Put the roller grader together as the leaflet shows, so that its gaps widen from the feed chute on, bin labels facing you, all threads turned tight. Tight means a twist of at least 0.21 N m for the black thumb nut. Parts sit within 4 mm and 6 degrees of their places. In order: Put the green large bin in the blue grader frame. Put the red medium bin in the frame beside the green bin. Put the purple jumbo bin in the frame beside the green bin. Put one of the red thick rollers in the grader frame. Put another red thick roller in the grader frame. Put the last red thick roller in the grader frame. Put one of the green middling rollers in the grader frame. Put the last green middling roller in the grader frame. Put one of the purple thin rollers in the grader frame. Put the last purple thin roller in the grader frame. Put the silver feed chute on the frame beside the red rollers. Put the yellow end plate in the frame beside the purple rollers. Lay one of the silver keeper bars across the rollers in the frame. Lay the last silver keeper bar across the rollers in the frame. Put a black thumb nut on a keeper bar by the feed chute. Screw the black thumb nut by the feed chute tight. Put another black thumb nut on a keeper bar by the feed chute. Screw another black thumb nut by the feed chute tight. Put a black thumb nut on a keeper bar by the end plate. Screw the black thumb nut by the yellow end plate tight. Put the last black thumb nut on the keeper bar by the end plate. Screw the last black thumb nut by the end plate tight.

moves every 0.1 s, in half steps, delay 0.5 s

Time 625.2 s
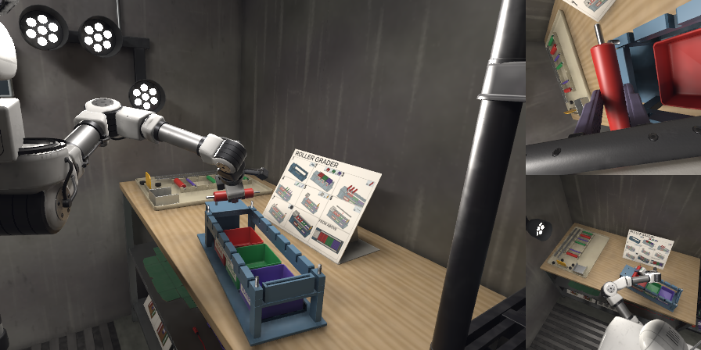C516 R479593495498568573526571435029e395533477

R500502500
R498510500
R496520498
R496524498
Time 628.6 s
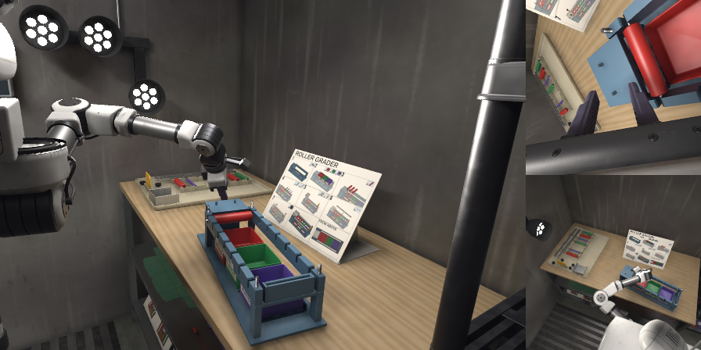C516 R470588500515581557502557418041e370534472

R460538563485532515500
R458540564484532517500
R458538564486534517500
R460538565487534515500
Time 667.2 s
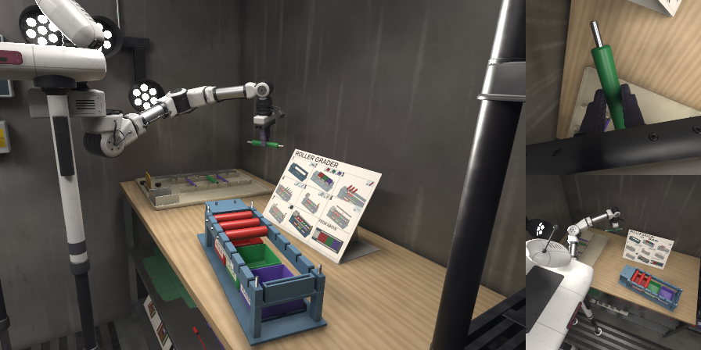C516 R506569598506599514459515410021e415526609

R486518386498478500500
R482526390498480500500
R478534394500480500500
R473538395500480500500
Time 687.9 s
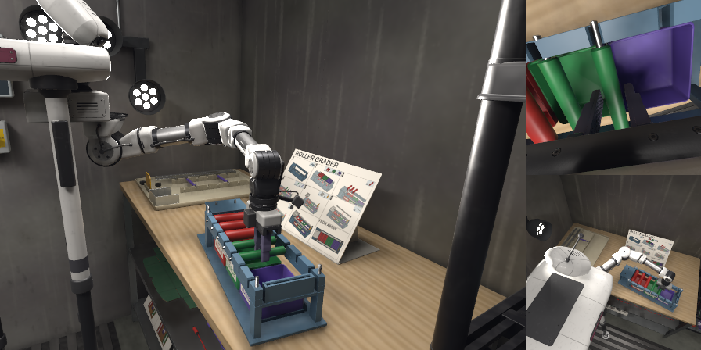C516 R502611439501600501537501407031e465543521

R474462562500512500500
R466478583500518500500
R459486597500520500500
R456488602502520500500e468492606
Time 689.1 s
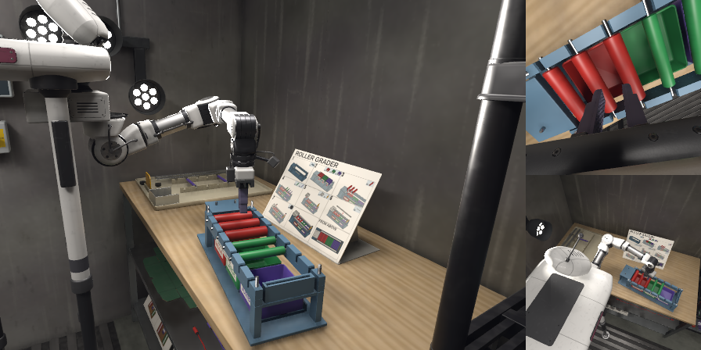C516 R485594479501600500512500401025e450532562

R456490606502520500500
R456492604500520502500
R456494606500522502500
R456496606502522502500
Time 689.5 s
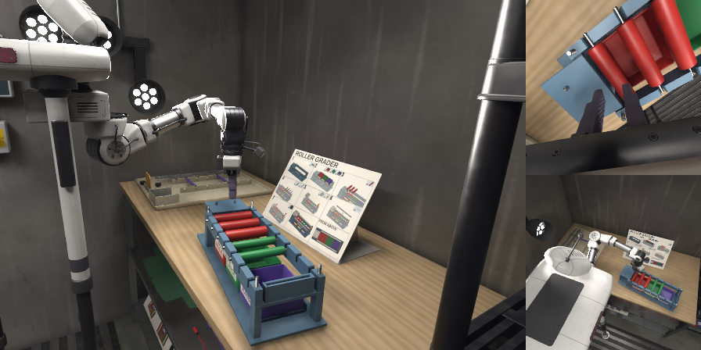C516 R476591500501600500498500400025e435532581

R456498606502520500500e397536549
R456502604502520500500
R454506606502520502500
R454510606502520502500
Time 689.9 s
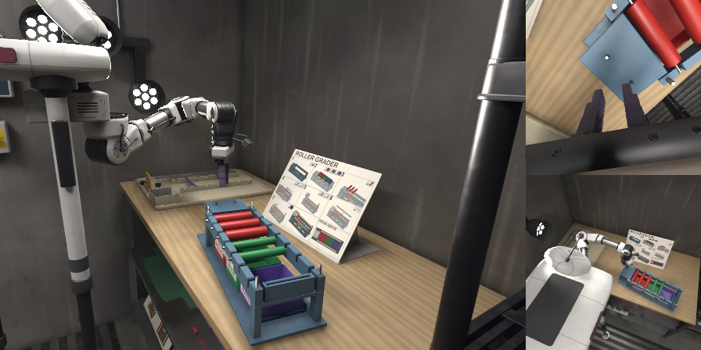C516 R467589522501600500483500402025e415536597

R456512604500520500500e385506510
R456514602500520500500e387500502
R455516602502520502500e400518499
R456520602502520502500e410530496
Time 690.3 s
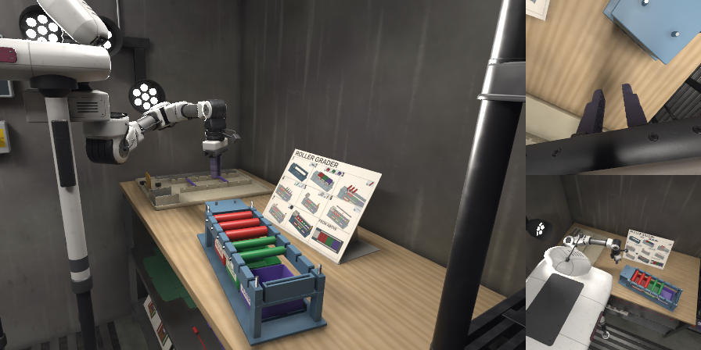C516 R458590544501600500468500405025e392544606

R458524605502520500500e409504486
R456524602502520500500e415498482
R455526602502520502500e429512483
R457528600500520502500
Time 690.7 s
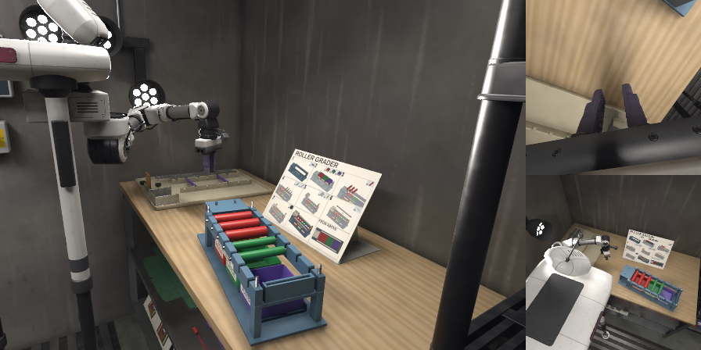C516 R449592566500600500454500411025e369547607

R458528603500520500500
R456526602502520500500
R455526600502520500500
R457528600502520500500
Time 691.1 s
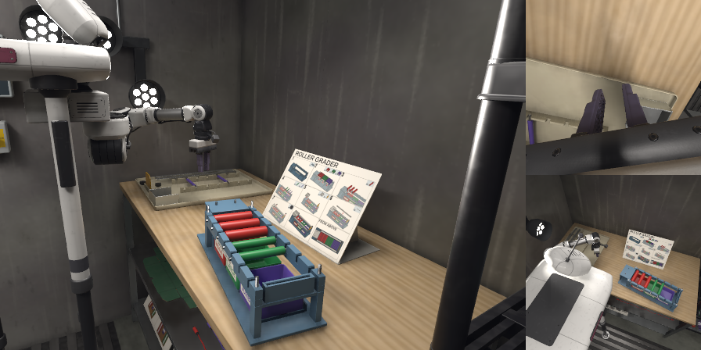C516 R440598588500600500442500419025e352550605

R459526601500520500500
R457526600500520502500
R457528600502520500500
R457528600502520500500
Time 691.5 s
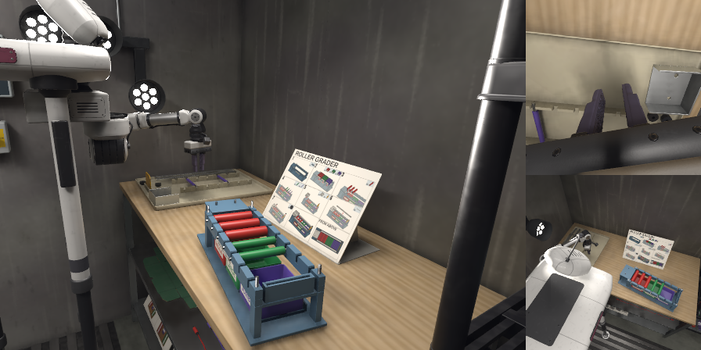C516 R431603609500600500431500428025e341555601

R457526600502520500500
R459526601502522500500
R469522579500516500500
R484512541500508500500
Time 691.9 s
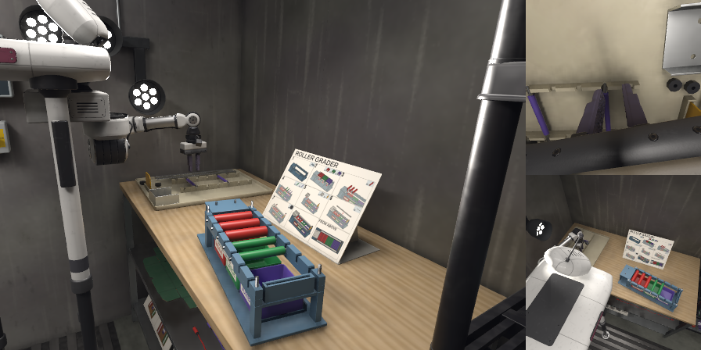C516 R422609630500600500421499439025e337559600

hold
hold
hold
hold
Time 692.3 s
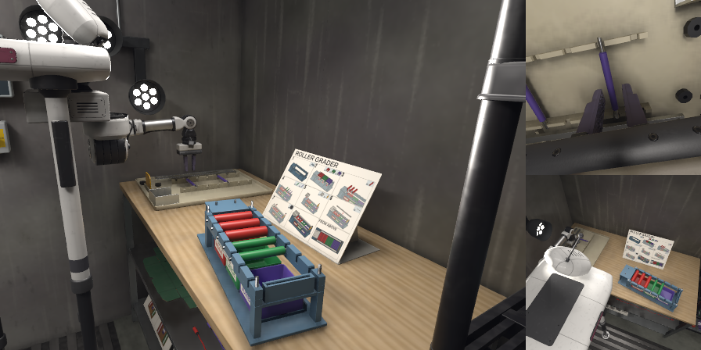C516 R413615650500600499413499450025e339561600

R502498500
R504498500
hold
hold
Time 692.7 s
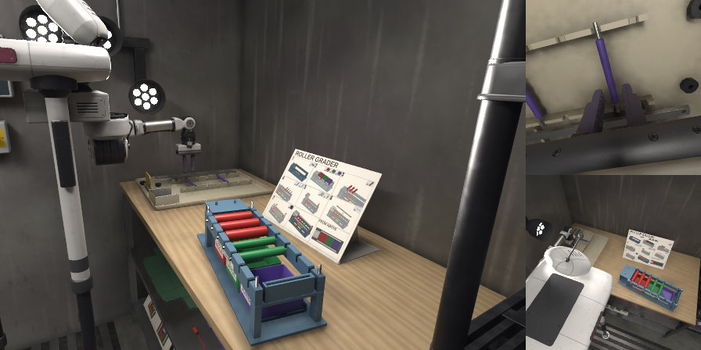C516 R413615651500600500413500451025e339561600

hold
R504522498
R508544499
R510554497
R508550499502502500500e504532500
R504542498
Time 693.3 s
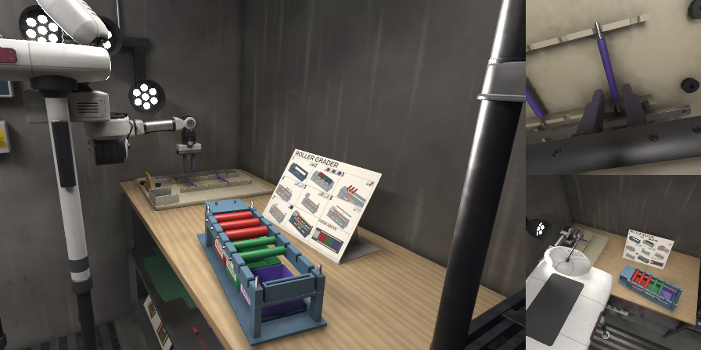C516 R413615651500600500413500451025e339561601

R502536500500500500500
R500534500
R500530500
R500518500
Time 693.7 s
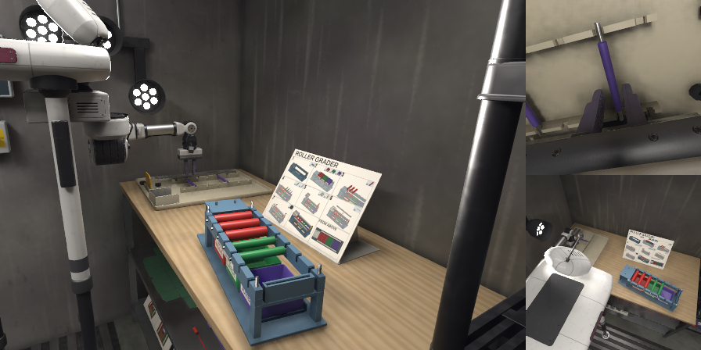C516 R415623651500600500413500451025e340566601

R500508500
hold
R500500500500500500475
hold
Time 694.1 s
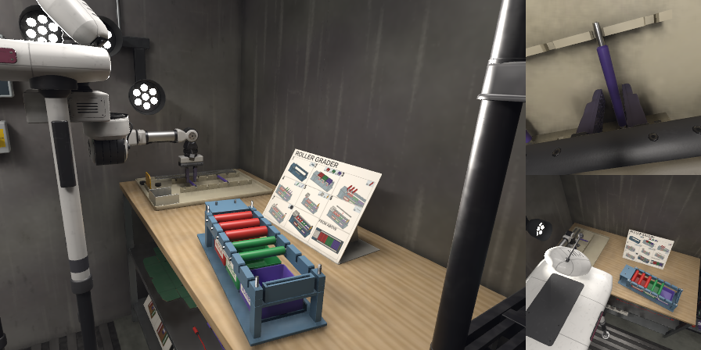C516 R415631651500600500412500452025e340570601

hold
hold
hold
hold
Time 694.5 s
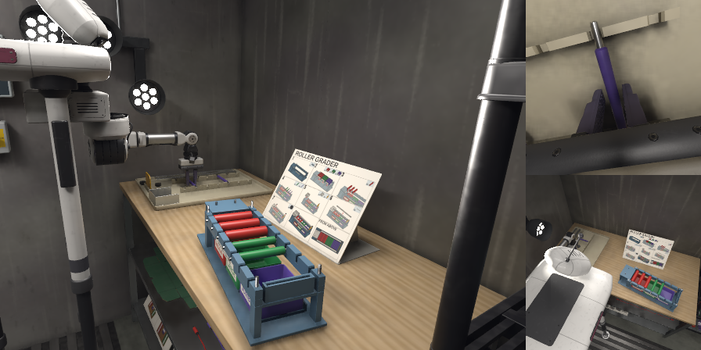C516 R415633651500600500412500452025e341570601

hold
hold
hold
hold
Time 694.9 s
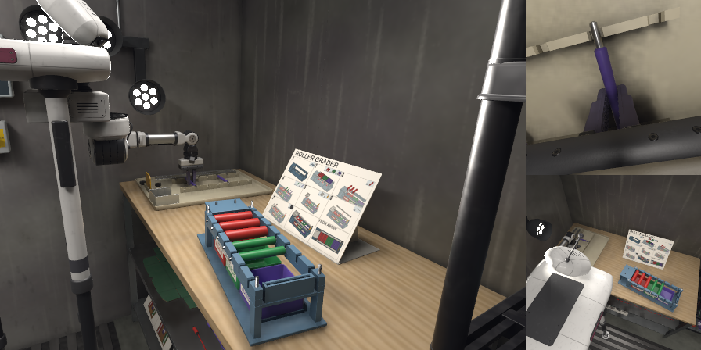C516 R416632651500600500412500452013e341570601

R498500500
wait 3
R500462500
R503426494
R508416477500496500500
R518434455500492500500
R530454432500488500500
R538468413500484500500
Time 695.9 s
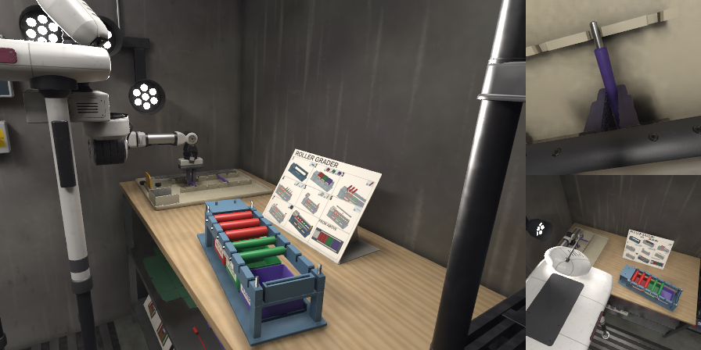C516 R415632651499600500412500452013e340569601

R541472399500482500500e498492500
R544474398500480500500e506496503
R544476398498480500500
R544474396498480500500
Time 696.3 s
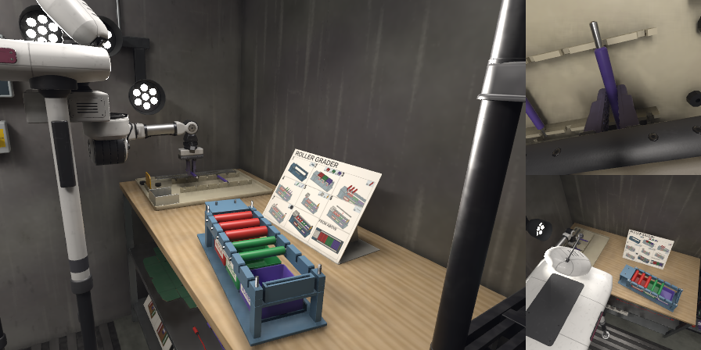C516 R418617645500600501414500448013e339562600

R544474396498480500500
R546474396498480500500
R546474396498482498500
R544474396500482498500
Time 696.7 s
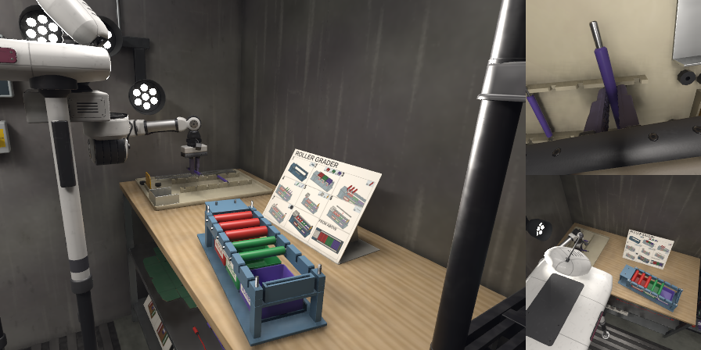C516 R426611624499600501422500437013e340560601

R544474398500480500500
R545474398498480500500
R546476396498482500500
R544474396498482500500e583474512
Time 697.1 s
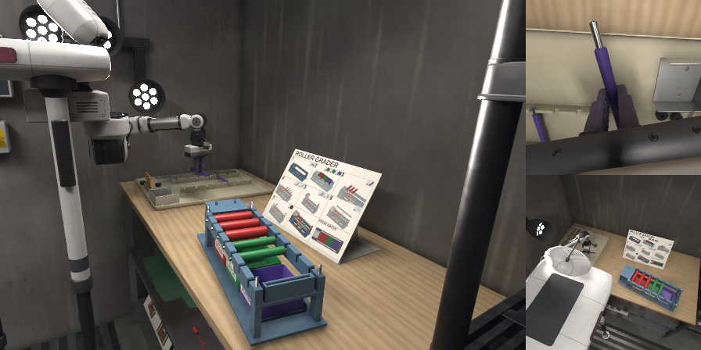C516 R435605602499600501432500427013e347556604

R544474396498480500500e590476508
R544478396500480498500e594466501
R546480394500480498500e601464495
R544482394498482500500e606464488
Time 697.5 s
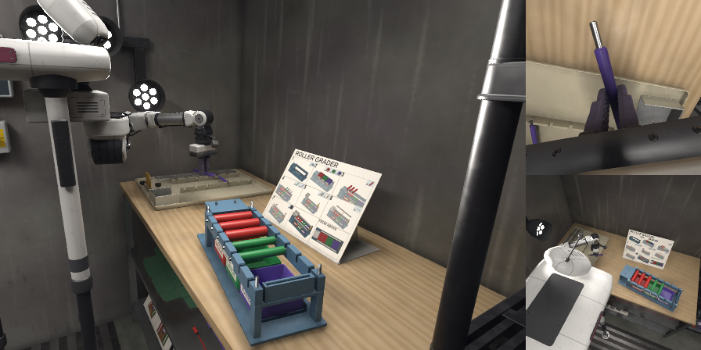C516 R444600581499600501443500418013e361550607

R544486394498482500500
R544490394498480500500
R546492394498480498500
R546494394498480500500
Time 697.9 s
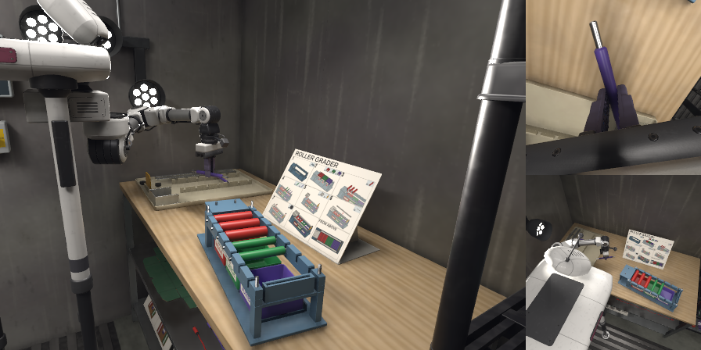C516 R453595559500600501455501411013e381543607

R544498394500480500500
R544502394500480500500
R544504394498482498500e599486433
R544506394498482498500e601514433
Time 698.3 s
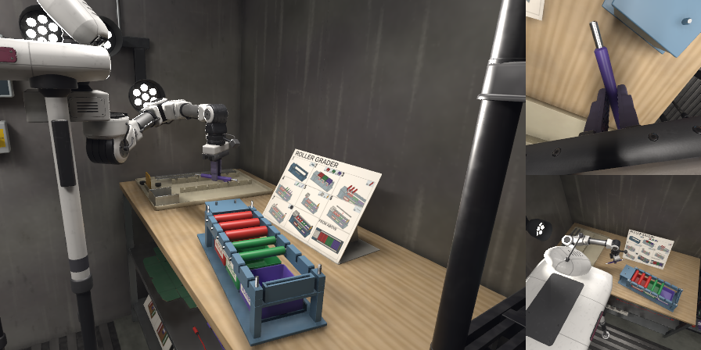C516 R462593536499600501468501405013e404535601

R544508394498480500500e599530431
R544510394498480500500e592520420
R544510394500482500500e578504415
R542510395500482498500e571500406
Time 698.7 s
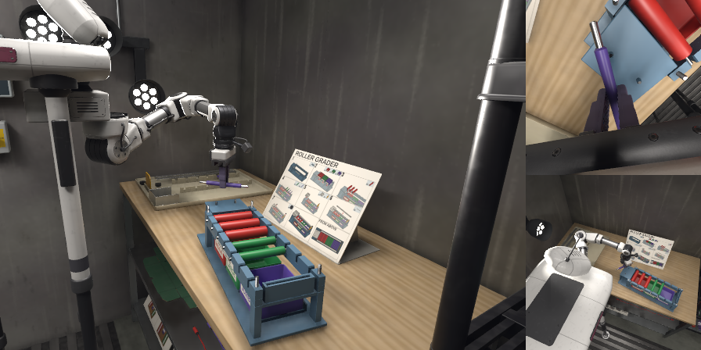C516 R471593514499600501482501402013e426530588

R544510396500480498500
R544510396498480500500
R544512394498480500500
R544512394500482500500
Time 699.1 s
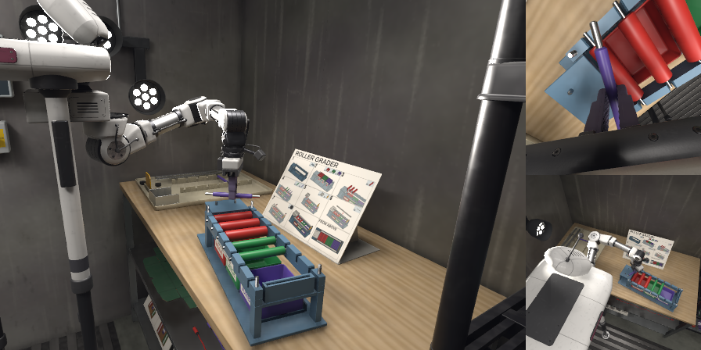C516 R481595492499600501496500400013e445533571

R544510396500482498500
R544510396500480498500
R544512396498480500500
R544512396498482500500
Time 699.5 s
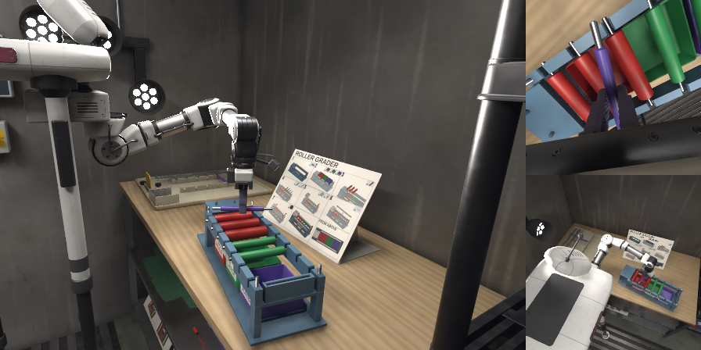C516 R490597470499600501510501401013e457534550

R546512396500482500500
R543510404500482498500
R526508438500488498500
hold
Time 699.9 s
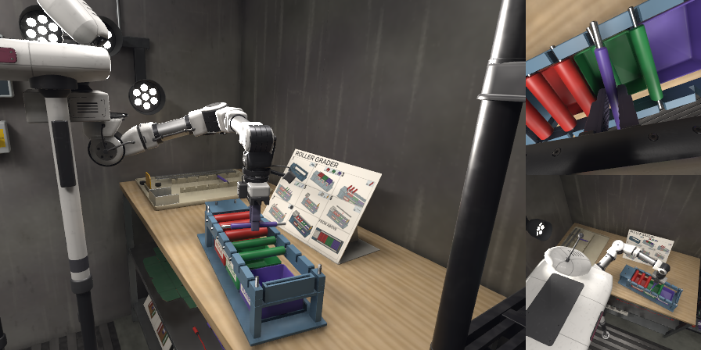C516 R499599447499600501524501403013e464537527

hold
hold
hold
hold
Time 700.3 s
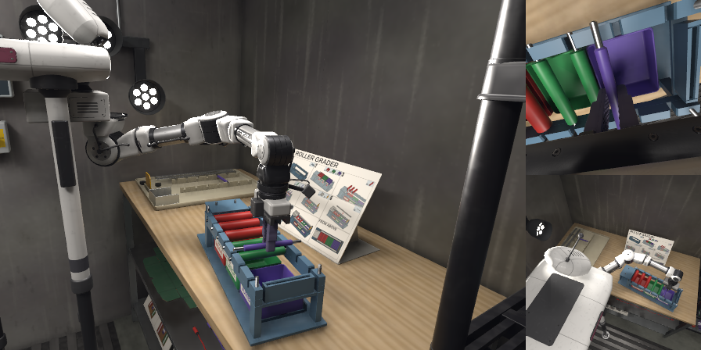C516 R507601426499600501537501407013e464542504

R502510500
R504518500498500500500
R504522498
R502520500
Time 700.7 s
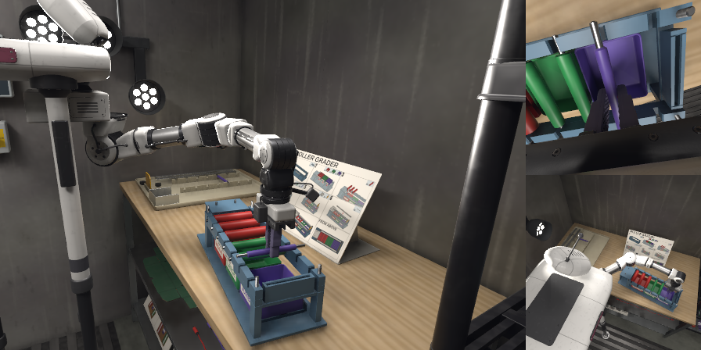C516 R508602426500600501537501407013e464542504

R500518500500500498500
R500516500
R500516500
R500516500
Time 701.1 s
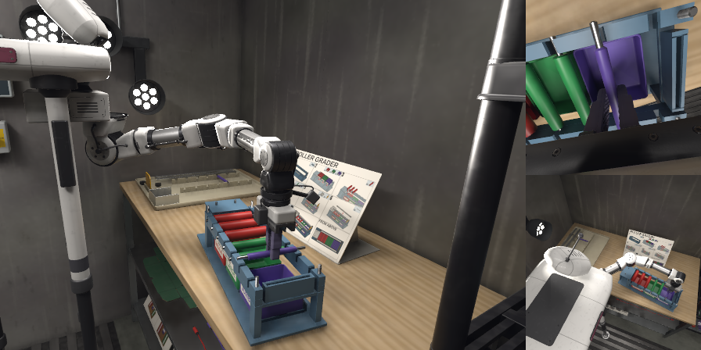C516 R508604426500600500537500407013e464543504

R500516500
R500516500
hold
hold
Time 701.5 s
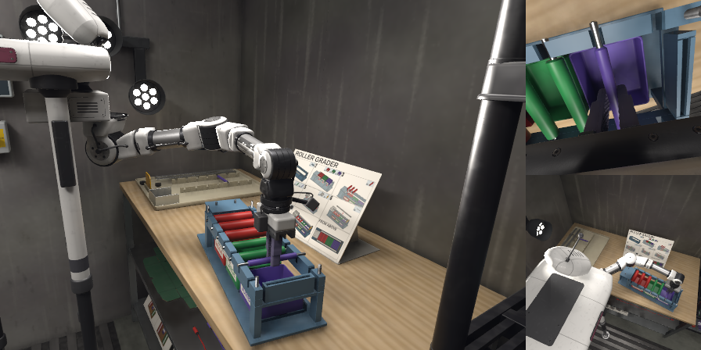C516 R508608425501600500537500407013e465545505

R498500500
hold
R500500500500500500510
hold
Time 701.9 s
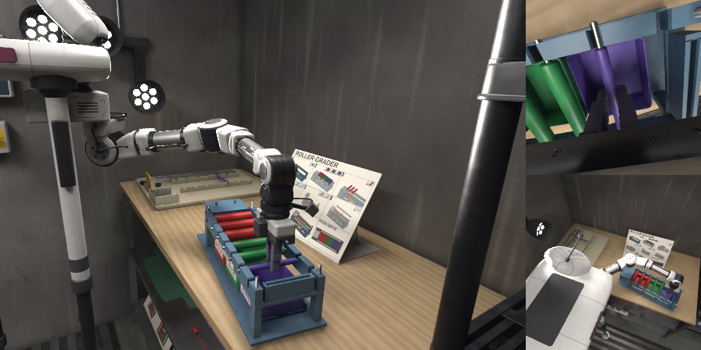C516 R508611425501600500537500407013e465546505

hold
hold
hold
hold
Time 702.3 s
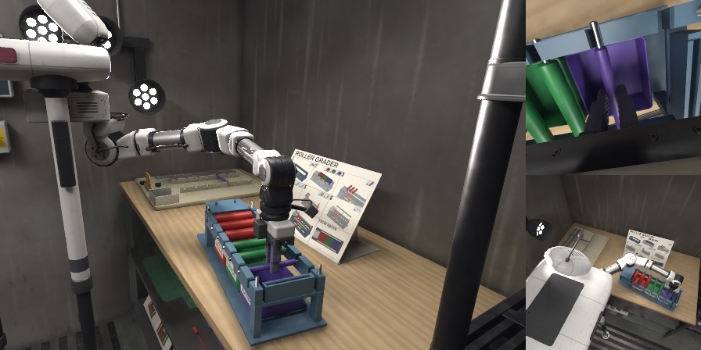C516 R508611425501600500537500407013e465546505

R500494500
R500464504
R497432510
R493430532500506500503
R487450555500510500500
